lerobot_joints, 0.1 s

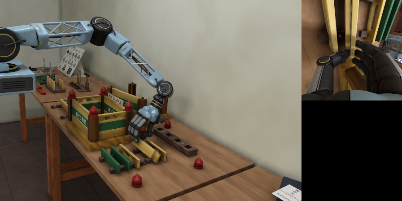R joints -14 81 -54 85 46 75 131, 613 -234 55, -54 1 -84, -84 2 54, 8, tips 0 -15 174, 30 16 178, 0 16 178, -30 12 176. Torso joints 667. Base. Camera -96 -1284 648, 57 77 -30, 82 -57 7
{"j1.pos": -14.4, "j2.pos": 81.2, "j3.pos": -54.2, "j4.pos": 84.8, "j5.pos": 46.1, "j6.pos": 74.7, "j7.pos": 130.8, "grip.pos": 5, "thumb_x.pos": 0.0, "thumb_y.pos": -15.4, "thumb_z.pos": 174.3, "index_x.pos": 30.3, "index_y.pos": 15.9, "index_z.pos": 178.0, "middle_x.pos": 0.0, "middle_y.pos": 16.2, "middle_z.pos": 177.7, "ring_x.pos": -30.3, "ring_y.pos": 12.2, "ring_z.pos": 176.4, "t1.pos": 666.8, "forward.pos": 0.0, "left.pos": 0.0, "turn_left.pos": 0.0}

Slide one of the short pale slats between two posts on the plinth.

{"j1.pos": -14.4, "j2.pos": 81.2, "j3.pos": -54.2, "j4.pos": 84.8, "j5.pos": 46.1, "j6.pos": 74.7, "j7.pos": 130.7, "grip.pos": 0, "thumb_x.pos": 0.0, "thumb_y.pos": -3.9, "thumb_z.pos": 169.8, "index_x.pos": 30.3, "index_y.pos": 7.4, "index_z.pos": 175.0, "middle_x.pos": 0.0, "middle_y.pos": 7.7, "middle_z.pos": 174.7, "ring_x.pos": -30.3, "ring_y.pos": 9.3, "ring_z.pos": 174.8, "t1.pos": 666.8, "forward.pos": 0.0, "left.pos": 0.0, "turn_left.pos": 0.0}
